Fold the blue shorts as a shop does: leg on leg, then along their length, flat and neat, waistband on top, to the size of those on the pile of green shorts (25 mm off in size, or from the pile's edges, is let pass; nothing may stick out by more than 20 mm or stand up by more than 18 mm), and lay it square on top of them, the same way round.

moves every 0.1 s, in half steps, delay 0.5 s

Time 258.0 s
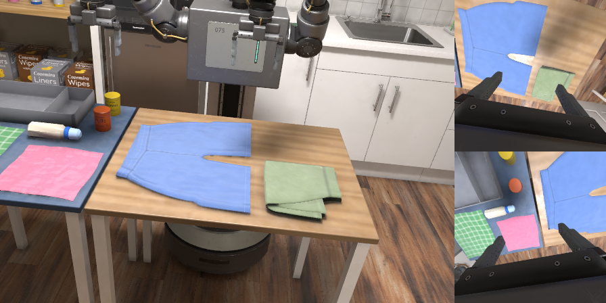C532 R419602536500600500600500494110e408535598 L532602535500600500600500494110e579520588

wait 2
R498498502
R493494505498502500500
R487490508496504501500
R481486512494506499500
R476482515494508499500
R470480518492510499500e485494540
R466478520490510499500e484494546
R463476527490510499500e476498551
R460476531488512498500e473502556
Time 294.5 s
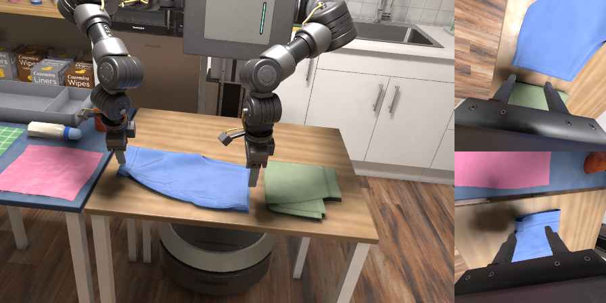C532 R443661499501592538488462592059e418562519 L534655475500599515491485598059e575560503

R499496508489474491500 L542472513496476499500
R501498508489472491500 L546474514498472498500
R501498510489470491500 L549476518498470498500
R501500510489468491500 L549476520498470498503
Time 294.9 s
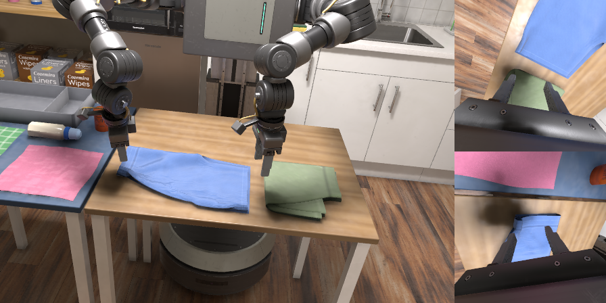C532 R443660500501594533472468591059e414560521 L541648476500599510477490597059e586554503

R499500510489466491500 L553476521498470498500e559472517
R499500510491466491500 L553478523500468498500e559468521
R502502512491466493500e477506513 L553478523498468500500e557476521
R502502512489466493503e474516515 L556480525498468500500
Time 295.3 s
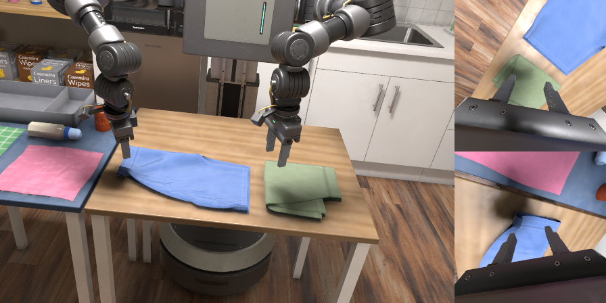C532 R443659502500597526452478585059e410558524 L550642479500600507458493591059e599551505

R501504510489466493500e474514515 L556482525498470498500
R501504510491466493500e481502512 L556484527500470498500
R502504512491466493500 L554484527500470498500
R500504512491468495500 L554486527498472498500
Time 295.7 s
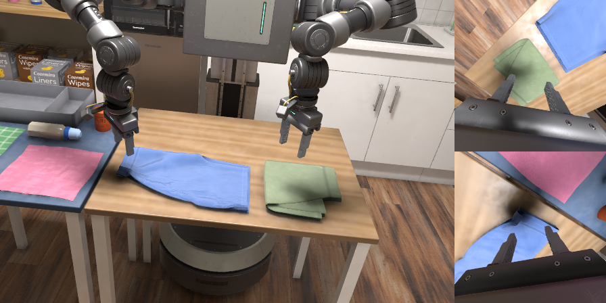C532 R443660504501598519431487572059e405557527 L561637484499600505439495579062e611546509

R501504510491472495500 L550488528498474498500e548484530
R501504510491472495500 L548490526498474498500e542476531
R501504510491474495500 L543492525500476498500e538484527
R501504508493476495500 L541494525500478500500e538492527
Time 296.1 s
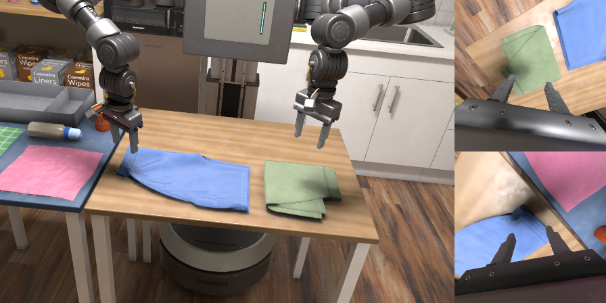C532 R443660506502599512415495553062e401559529 L573634490499600504422497563062e624544514

R501506508495478495500 L539496523500480500500e538498527
R501504508493480495500 L537496520498482498500
R501504508494482497500 L533496518498484498500
R501504506496484497500e485516510 L529496519500486500500
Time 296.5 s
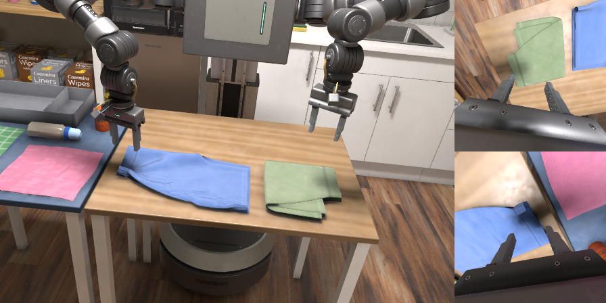C532 R444661508504600506406501534062e398559532 L583632495499600502412499548062e634541520

R501504506496486497500 L527500519500486500500
R501506506496488497500 L526500515500488498500
R503504506496488499500e491514507 L524500513500488498500
R501504504498488498500 L520500514500490500500
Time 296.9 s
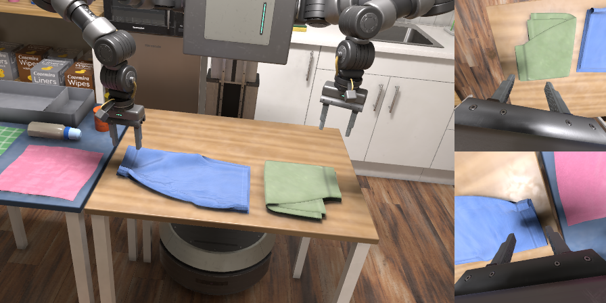C532 R444662510506600502402506519062e395560534 L591631499500600500406499535062e641540526

L513500508500494500500
hold
R500500500
hold
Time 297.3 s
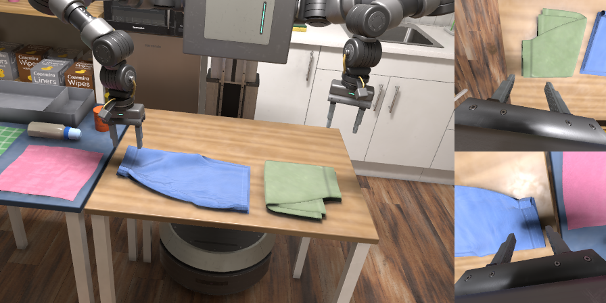C532 R444663511508600500401508510062e392563536 L596631503500600500404500526062e646541530

R498500502 L498500500
R496500502 L496498497 B499500503
R494500503 L493498495 B499500508
R496498501 L495500495 B498500511
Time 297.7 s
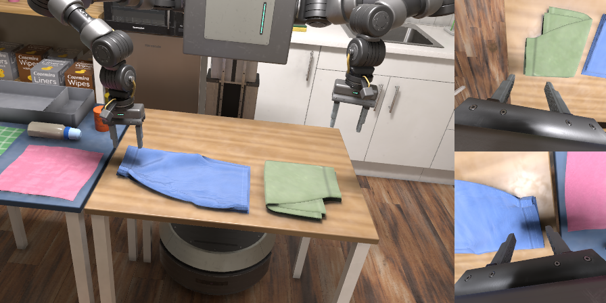C532 R444664511509600500401509506062e392564536 L598631504500600500403500524062e648542531

B499500508
R498500500500502500500 L498500496500502500500
R491500505500504500500 L491498493500504500500
R489502505 L487500492
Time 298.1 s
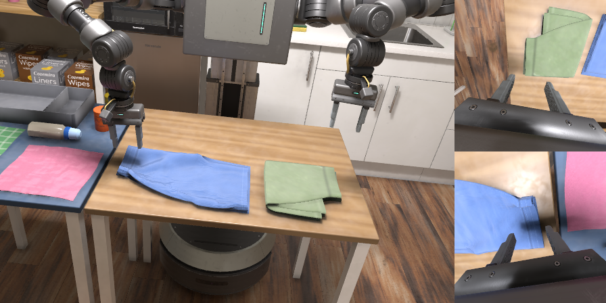C532 R444664511509600500401509506062e392564536 L598631504500600500403500523062e648541532

R491500505 L489500495
hold
hold
hold
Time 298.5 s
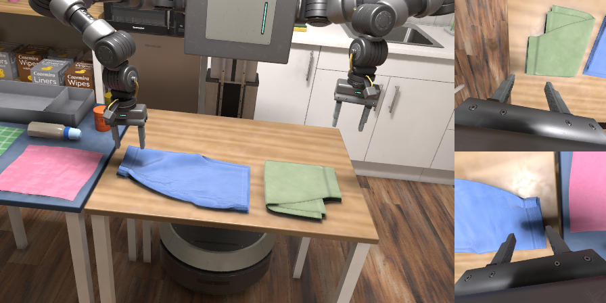C532 R445663511509600500401509506062e392564535 L599631504500600500403500523062e648541533

hold
hold
hold
hold
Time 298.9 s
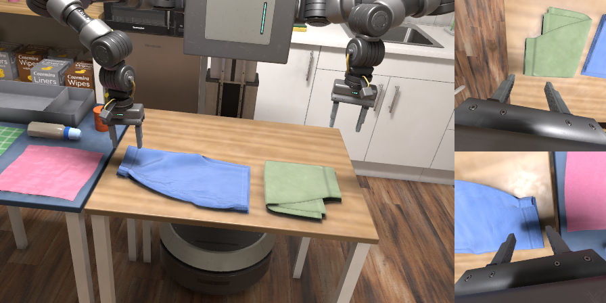C532 R444663511509600500401509506062e391564536 L598631504500600500403500523062e647541532

hold
hold
hold
hold
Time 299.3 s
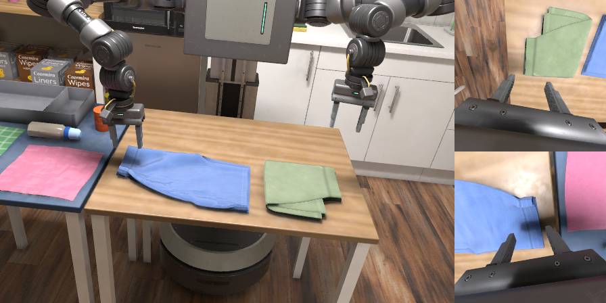C532 R444664511509600500401509506062e391564536 L597631504500600500403500523062e647541532

hold
hold
hold
hold
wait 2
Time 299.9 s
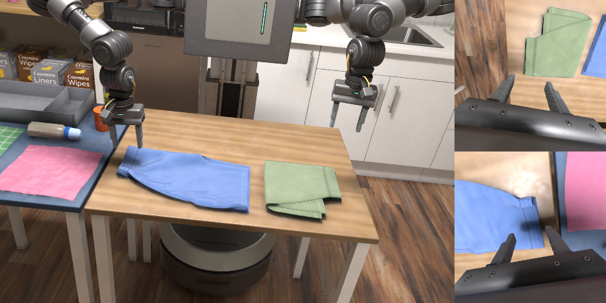C532 R444663511509600500401509506062e391564536 L598631504500600500403500523062e647541532

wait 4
R499500496 L499500496 B498500500
R498500488 L498500488 B495500500
R500500482 L500500484 B491500500
R499498480 L500498482 B489500500
R499498480 L499498478 B488500500
R499498478 L499500478 B488500500
R499500480 L499500480 B490500500
R498500486 L498500486 B493500500
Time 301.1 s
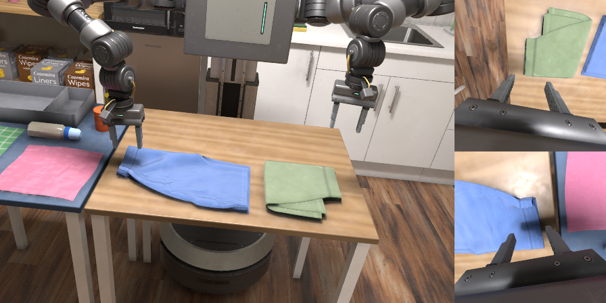C532 R444664511509600500401509506062e392564537 L598631503500600501403500523062e647541533

hold
R496502501 L498500496 B500500501
L496500497 B501500504
R494500503500502500500 L493500495500502500500 B500500508
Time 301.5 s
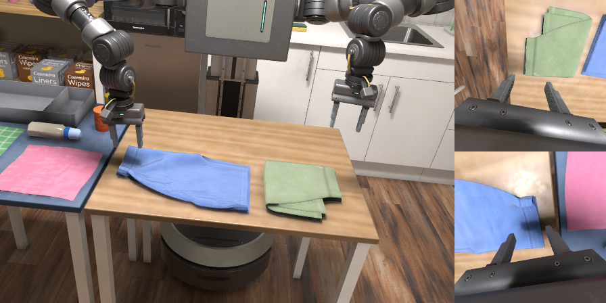C532 R444663512509600500401509506062e394564541 L598631504500600501403500523062e645542536

R495498505 L494500497 B500500511
R491498507500502500500 L492500497500502500500 B500500513
R487500510500504500500 L487500494500504500500 B500500515
R483500510500504500500 L482500488500504500500 B500500516
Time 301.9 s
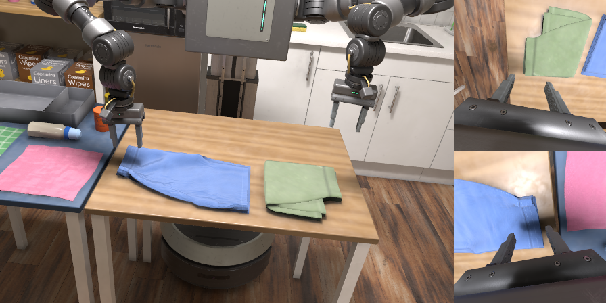C532 R444664511509600500401509506062e394564541 L598631504500600500403500523062e644542537

R479500513500504500500 L478500487500504500500 B500500517
R478500515500506500500 L476500485500506500500 B500500517
R476500517500506500500 L476500485500506500500 B500500516
R476500517500506500500 L476498485500506500500 B500500515
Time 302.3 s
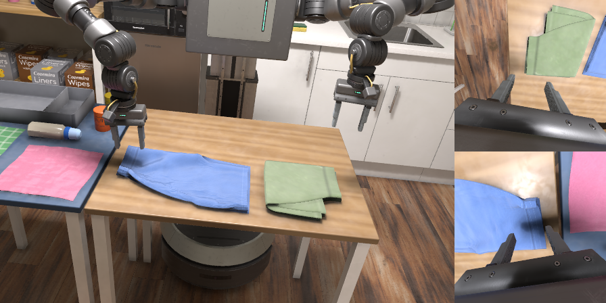C532 R446663510509600500400509504062e395564538 L600631505500600501402500521062e646541540

R476500517500506500500 L476498485500506500500 B500500513
R478500515500506500500 L476500485500506500500 B500500511
R479500513500504500500 L478500487498504500500 B500500509
R483500510500504500500 L481500490498504500500 B500500506
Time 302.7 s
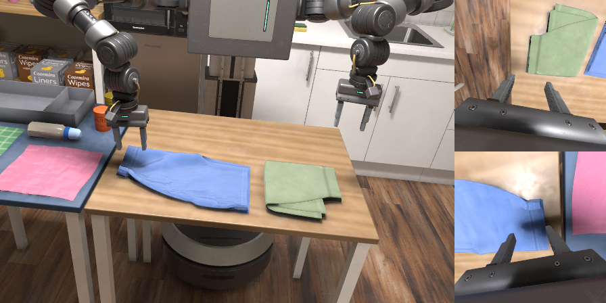C532 R448663509509600500400509503062e395564535 L601631506500600501402500520062e645541542

R487500510500504500500 L485500492500504500500
R489500509 L489500493
R489500507500502500500 L491500493500502500500
R493500505500502500500 L493500495
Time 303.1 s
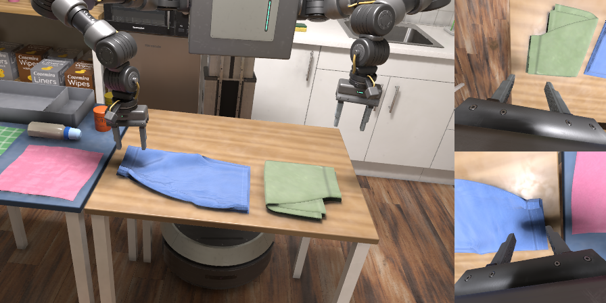C532 R447664510509600500400509503062e394565535 L601631505500600500402500521062e644541543

hold
hold
hold
hold
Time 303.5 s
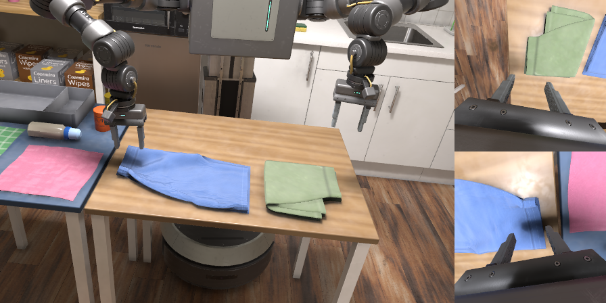C532 R445664511509600500401509505062e392565537 L598631504500600500403500522062e642541542

hold
hold
hold
hold
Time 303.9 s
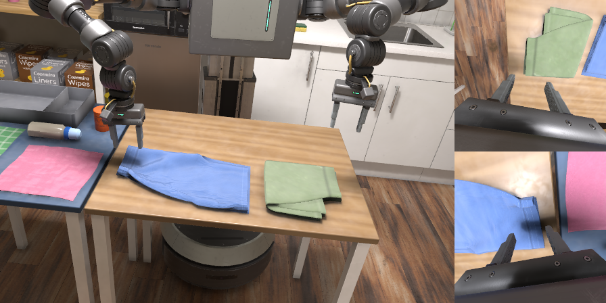C532 R444664511509600500401509506062e392565537 L598631504500600500403500523062e641541541

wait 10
R500504500
R500508500500500500497
R498512500
R498516500500500498500
R498520502
R498522500500500498496
R498524500
R498526500500500498500
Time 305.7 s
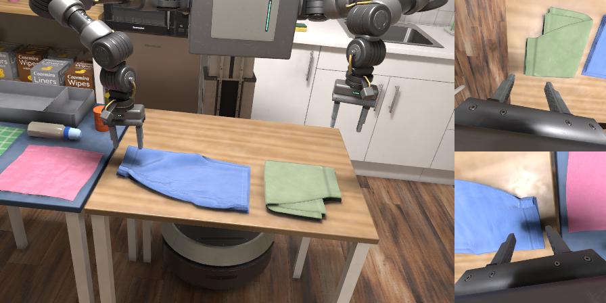C532 R444665511509600500401509506059e392566537 L598631504500600500403500523062e642541541

R500528502
R500528500500502498500
R500524500
R500522500498500498497
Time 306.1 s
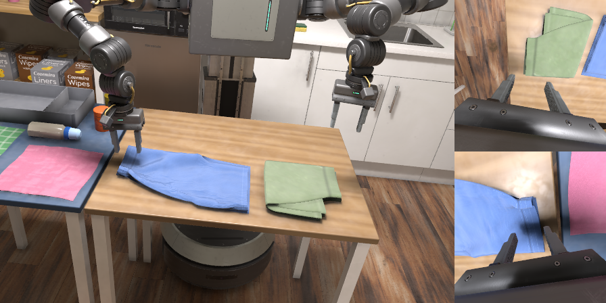C532 R444669511510599500401510506055e391569537 L598631504500600500403500523062e642541541

R500520500498500500497
R500518502500500500500
R500512500
R500510500
